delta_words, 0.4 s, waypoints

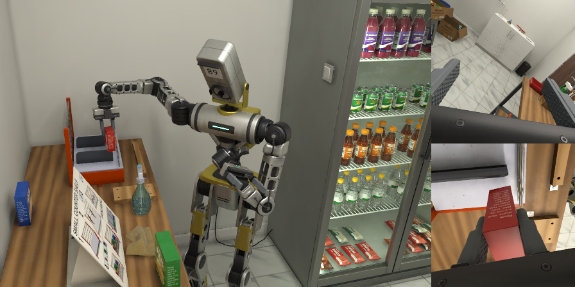R -466 770 1772, 6 99 -10, 90 -1 43, 34. L 153 716 1228, 48 6 -88, -79 -39 -46, 104. Base. Camera 1849, 2 41 91, 100 -4 0

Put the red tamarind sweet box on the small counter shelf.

R right 7 down 4 away 5 tipnear 1 cw 9 close 5 L right 0 B500500500
